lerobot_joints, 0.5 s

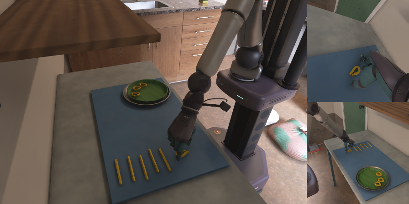R joints -18 32 2 106 45 8 -54, 541 214 36, -1 0 -100, 86 52 -1, 43, tips 15 7 125, 15 86 125, 7 43 74, -10 41 66, -21 39 59. Torso joints 553. Base. Camera 842 590 586, -36 -73 -59, -90 44 -1
{"j1.pos": -18.3, "j2.pos": 31.7, "j3.pos": 2.0, "j4.pos": 106.4, "j5.pos": 44.9, "j6.pos": 8.5, "j7.pos": -54.0, "grip.pos": 44, "thumb_x.pos": 15.2, "thumb_y.pos": 7.2, "thumb_z.pos": 124.7, "index_x.pos": 15.0, "index_y.pos": 86.5, "index_z.pos": 125.2, "middle_x.pos": 6.6, "middle_y.pos": 43.2, "middle_z.pos": 74.0, "ring_x.pos": -9.7, "ring_y.pos": 40.6, "ring_z.pos": 66.0, "little_x.pos": -21.3, "little_y.pos": 39.2, "little_z.pos": 59.5, "t1.pos": 552.6, "forward.pos": 0.0, "left.pos": 0.0, "turn_left.pos": 0.0}

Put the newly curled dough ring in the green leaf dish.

{"j1.pos": -62.6, "j2.pos": 41.6, "j3.pos": -44.5, "j4.pos": 105.9, "j5.pos": 38.2, "j6.pos": 12.1, "j7.pos": -0.4, "grip.pos": 44, "thumb_x.pos": 15.2, "thumb_y.pos": 7.3, "thumb_z.pos": 124.7, "index_x.pos": 15.0, "index_y.pos": 86.5, "index_z.pos": 125.2, "middle_x.pos": 6.6, "middle_y.pos": 43.2, "middle_z.pos": 74.1, "ring_x.pos": -9.7, "ring_y.pos": 40.6, "ring_z.pos": 66.1, "little_x.pos": -20.6, "little_y.pos": 39.3, "little_z.pos": 58.8, "t1.pos": 552.9, "forward.pos": 0.0, "left.pos": 0.2, "turn_left.pos": 0.0}
